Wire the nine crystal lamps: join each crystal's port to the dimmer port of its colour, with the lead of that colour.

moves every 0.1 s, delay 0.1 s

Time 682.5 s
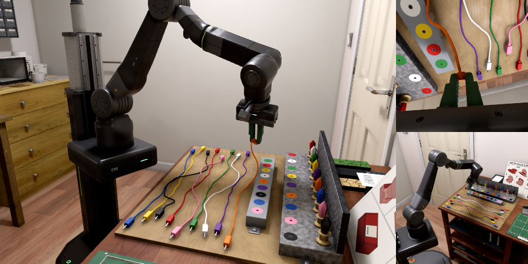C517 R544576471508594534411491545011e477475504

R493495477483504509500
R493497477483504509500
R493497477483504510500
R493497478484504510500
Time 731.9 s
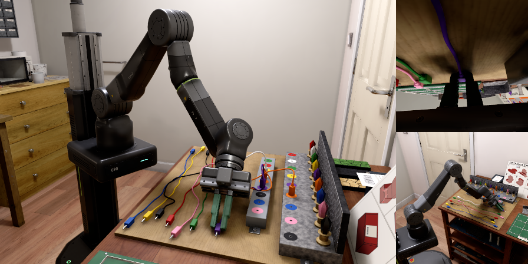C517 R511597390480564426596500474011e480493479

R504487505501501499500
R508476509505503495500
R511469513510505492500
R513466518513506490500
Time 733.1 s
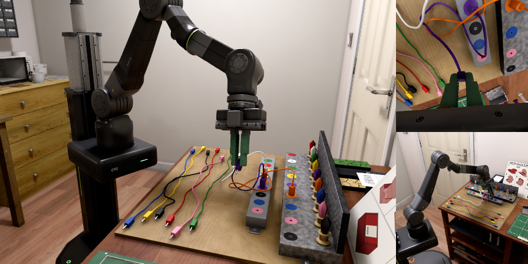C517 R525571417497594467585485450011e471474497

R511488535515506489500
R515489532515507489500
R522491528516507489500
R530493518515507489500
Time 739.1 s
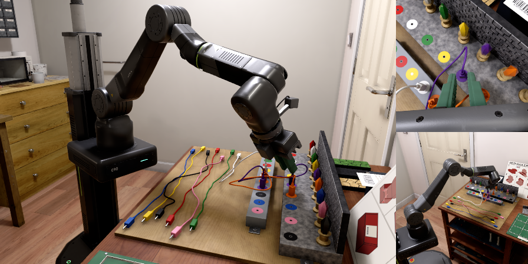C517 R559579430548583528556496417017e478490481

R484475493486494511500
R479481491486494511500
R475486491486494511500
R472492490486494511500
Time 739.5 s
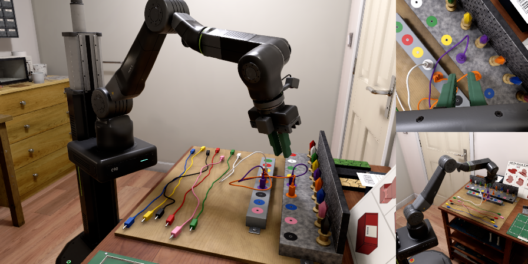C517 R552568427531594512564489424017e477484487

R471497490485494511500
R472502490485494511500
R472504491486495511500
R471505490486495511500
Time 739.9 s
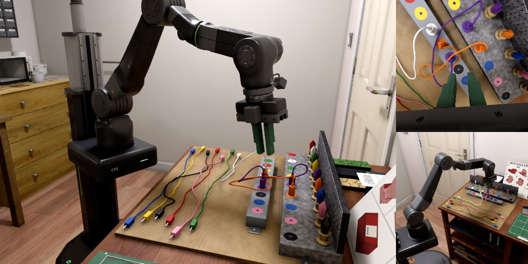C517 R540567422515599493573484433017e474478492

R471505490486494511500
R471505491486494511500
R472505491485495511500
R472507490485495511500
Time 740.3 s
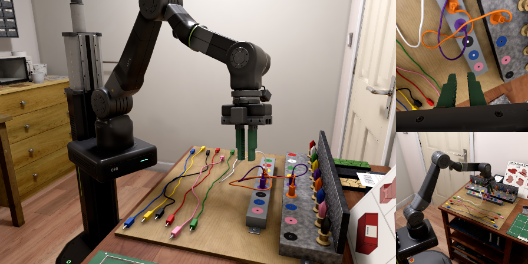C517 R528569418500596474581484443017e472475496

R472509489486494511500
R473510489486494510500
R474511489486495510500
R476514489485495511500
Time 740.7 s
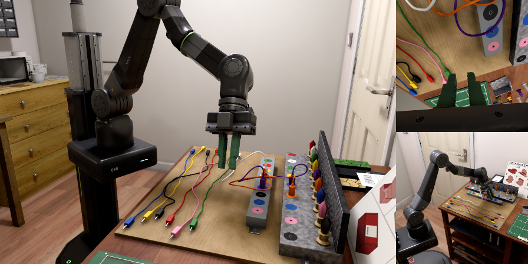C517 R516573413488587453588487454017e470473497

R478517489485494511500
R480520489486494511500
R482521489486494511500
R485521490486494510500
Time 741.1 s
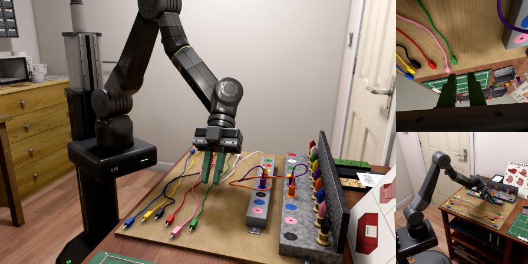C517 R506581408480573434593493463017e472476494

R489520491488495509500
R492516493492497506500
R495510496495498503500
R497503499
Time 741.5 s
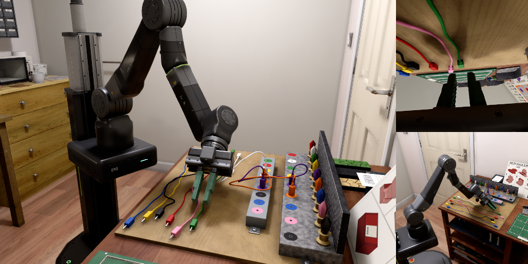C517 R501590404476558422596500470017e476483486

hold
hold
R499501498
R498503495
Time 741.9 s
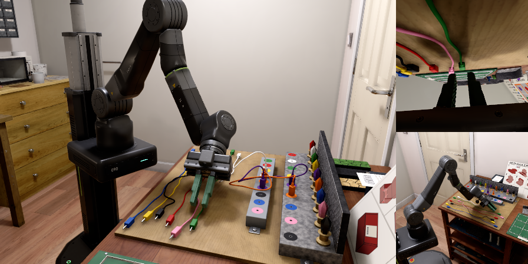C517 R501591403476556421596500471017e476484485

R496506491
R495508487
R495509486
R495509487
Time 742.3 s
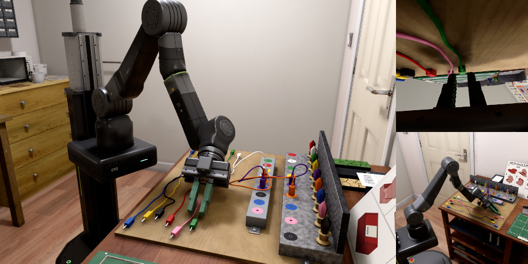C517 R499594399476556421596500471017e476487482

R496507490
R498504494
hold
R499501498
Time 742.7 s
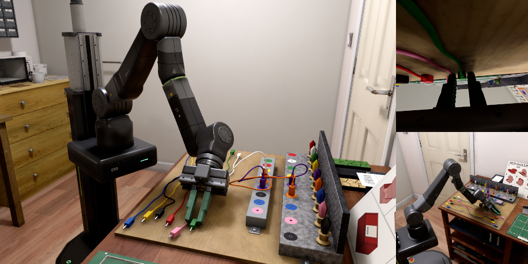C517 R498597395476556421596500471017e475490478

R499501498500500500483
hold
hold
hold
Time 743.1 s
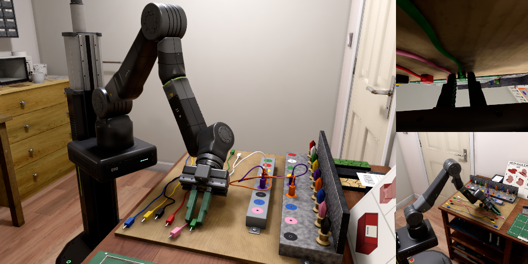C517 R498597395475556421596501471013e476490478

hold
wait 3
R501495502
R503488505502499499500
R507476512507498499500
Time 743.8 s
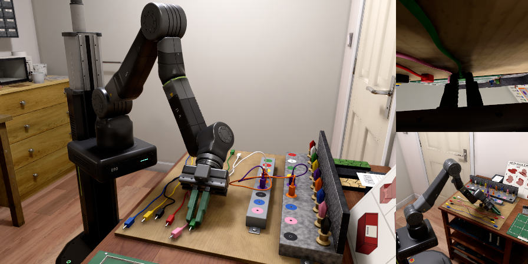C517 R498596395476556421596501471011e475489479

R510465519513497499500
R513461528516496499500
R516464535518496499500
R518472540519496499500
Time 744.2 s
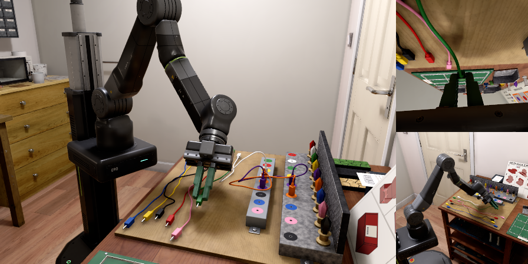C517 R502583403480569430597503476012e471478490

R518479544520496500500
R518484546520496500500
R518488547519496499500
R518490547519496499500
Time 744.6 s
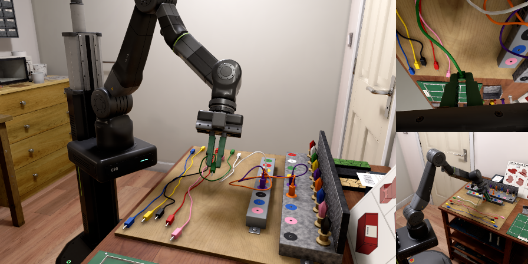C517 R511573421485586451598508484011e467469502

R517490547520496499500
R517489546520496499500
R517490545520496499500
R517491545520496499500
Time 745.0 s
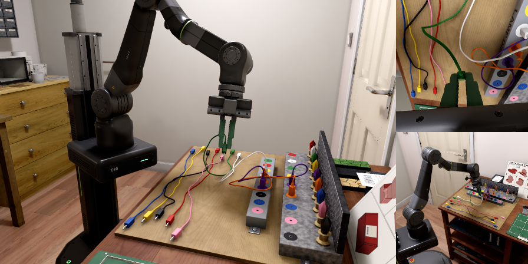C517 R519569441489597477599509493011e466466509

R517491545520496500500
R517490545519496500500
R519491544519497499500
R524493539520497499500
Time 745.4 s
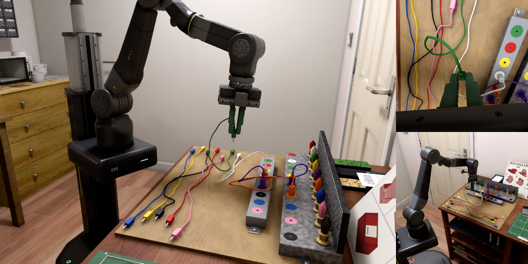C517 R527565461491600504600509502011e467466511

R532496531520496500500
R541500516520496500500
R546505503519496499500
R540518495519496499500
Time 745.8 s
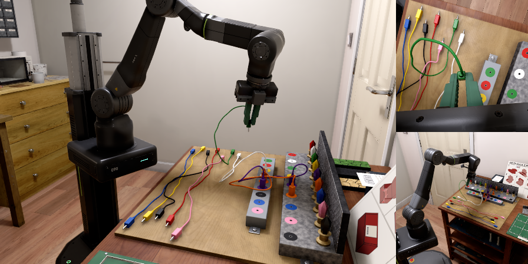C517 R542562474492594532599505510011e477474508

R530531493518497499500
R515541493513498499500
R503542497507499500500
R498532499
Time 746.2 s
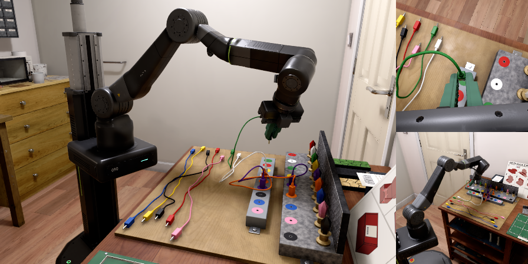C517 R556574472490583554599500517011e492493496

R498520500
R499509500
hold
hold
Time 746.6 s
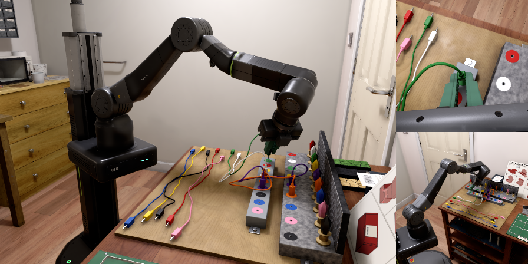C517 R555584472490582556599500517011e495498493

hold
R498500500
R498501500500500499500
R499503500
R499504500
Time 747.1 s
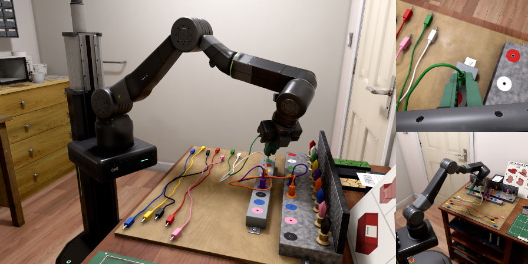C517 R555585472491582556599500517011e495498493

R499506500
R499506500
R499505500
hold
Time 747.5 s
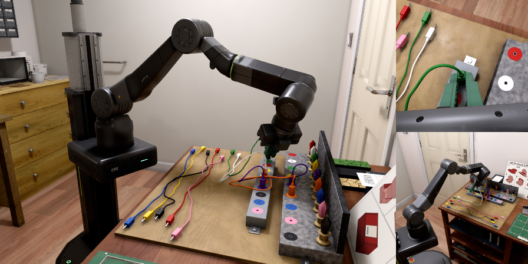C517 R555588472491582556599500517011e495499493

hold
R499503500499500500500
R499507500
R499509500498500500500
R499508499
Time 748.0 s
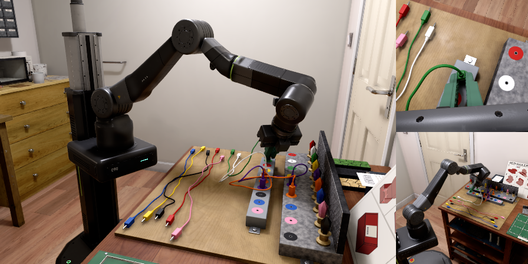C517 R555589472491582556599500517011e496500493

R499509499
R499511499497500500500
hold
R499510500
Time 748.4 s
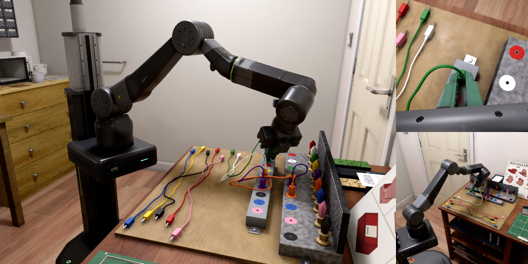C517 R555589472491583556599500517011e496500493

R499506500499500500500
R498501500500500500500
R498500500
hold
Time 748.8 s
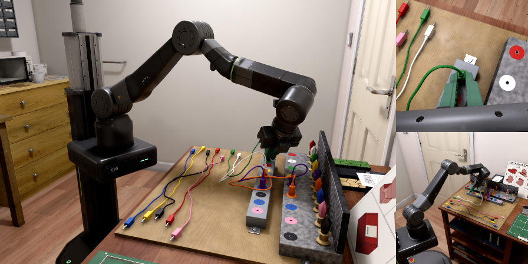C517 R556589472491582556599500517011e496500493

hold
R499499500500500500500
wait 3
R498499500500500500510
R498499500500500500506
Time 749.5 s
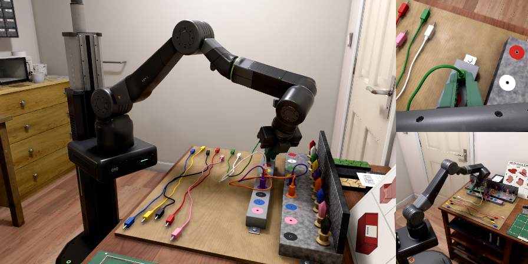C517 R556589472491582556599500517011e496500493

hold
hold
hold
hold
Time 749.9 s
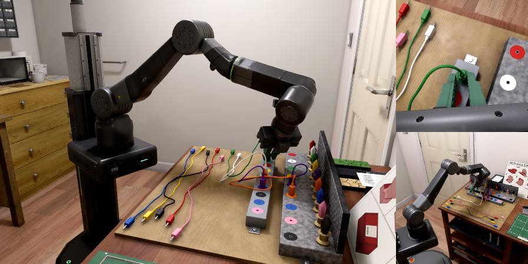C517 R555589472491582556599500517017e496500493

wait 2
R500493499
R500485496499501500500
R500476494499503502500
R500470492499507504500
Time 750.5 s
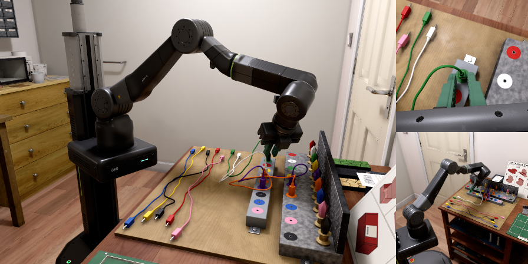C517 R556585470491583556599501516017e495499493

R500467491499511507500
R500468492499514510500
R500475494498515511500
R500483496498517511500
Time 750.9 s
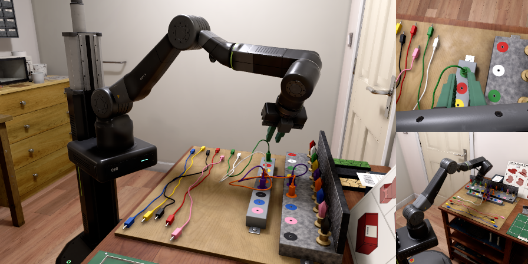C517 R556572467491583556599513498017e493496492

R499491499498522514500
R499496500497528519500
R499499500496535524500
R499500500496540527500
